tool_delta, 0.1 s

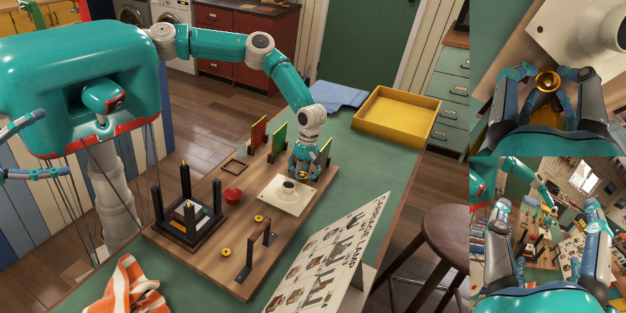R -340 354 499, 71 7 70, 66 26 -70, 126, tips 0 -73 123, 72 0 123, 0 72 123, -72 0 123. L 239 720 866, 0 100 -7, -57 -6 -82, 43, tips 0 29 123, 29 0 123, 0 -28 123, -29 0 123. Camera 1628, 1 60 80, 100 -2 0

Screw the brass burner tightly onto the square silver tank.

R500500500 L503501501499502500500t500500500i500500500m500500500r500500500
